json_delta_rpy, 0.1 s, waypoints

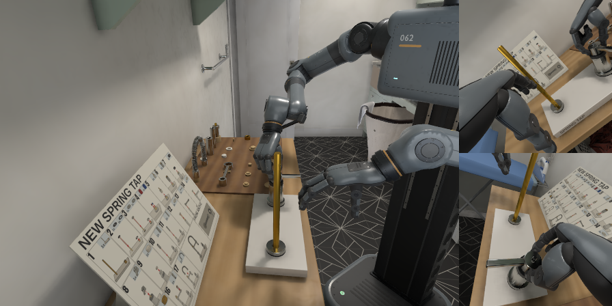R 485 -204 130, -8 20 -98, 95 31 -2, 14, tips 16 25 123, 25 66 124, 6 45 63, -14 43 56. L 538 47 186, 19 -18 -96, -68 68 -26, 96, tips 17 13 122, 29 -106 123, 6 -107 125, -18 -107 121. Base. Camera 983 375 570, -46 -78 -42, -85 53 -6

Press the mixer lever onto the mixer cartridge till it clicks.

{"right": {"position": {"x": -0.9, "y": -1.1, "z": -10.9}, "rotation": {"roll": -0.4, "pitch": 0.5, "yaw": -0.2}, "grip": 0.00, "thumb": {"thumb_x": 4.3, "thumb_y": 35.2, "thumb_z": -14.0}, "index": {"index_x": -3.0, "index_y": -33.7, "index_z": -15.8}, "middle": {"middle_x": 0.0, "middle_y": 0.1, "middle_z": 0.0}, "ring": {"ring_x": 0.2, "ring_y": 0.1, "ring_z": 0.0}}, "left": {"position": {"x": 2.9, "y": -0.7, "z": -1.4}, "rotation": {"roll": 0.0, "pitch": 0.2, "yaw": 0.0}}, "base": {"forward": 0.1, "left": -0.1, "turn_left": 0.0}}
